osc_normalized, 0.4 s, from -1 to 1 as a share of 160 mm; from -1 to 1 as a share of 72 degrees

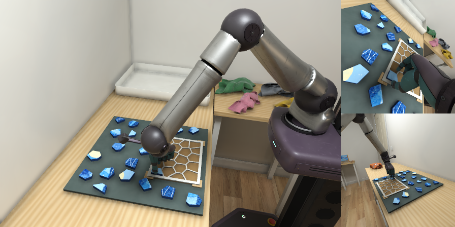R 526 127 51, 0 0 -100, -1 -100 0, 20, tips 15 23 124, 15 71 126, 6 44 71, -9 40 63, -21 40 57. Base. Camera 401 736 659, 12 -84 -53, -98 -18 5

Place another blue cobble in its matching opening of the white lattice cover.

[0.003, 0.000, 0.010, 0.000, 0.001, 0.003, 0.55, 0.000, -0.016, 0.000, 0.001, 0.018, 0.000, 0.000, -0.003, 0.016, 0.000, 0.000, 0.015, -0.001, -0.007, 0.009, 0.000, 0.000, 0.000]
